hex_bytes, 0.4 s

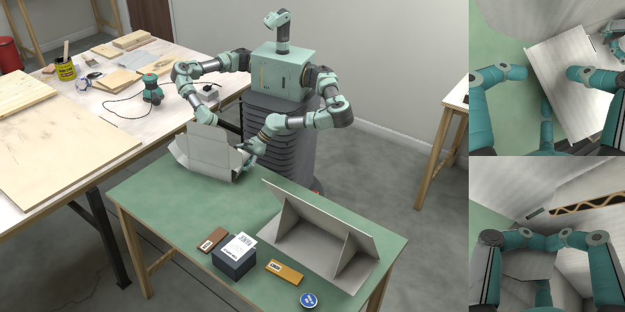R -215 1226 1486, -21 95 -23, 98 21 -5, 1, tips 0 -8 127, 4 2 127, -12 -3 136. L -22 1163 1413, -63 75 -22, -76 -53 38, 54, tips 0 35 136, 30 -18 136, -30 -18 136. Base. Camera 1236, -3 62 79, 100 4 0

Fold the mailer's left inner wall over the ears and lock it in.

8047F9803800800800EB68008008008008008008008008007BB8978309598788BCC1080078E7FA75A8687A98A98647B3800800800
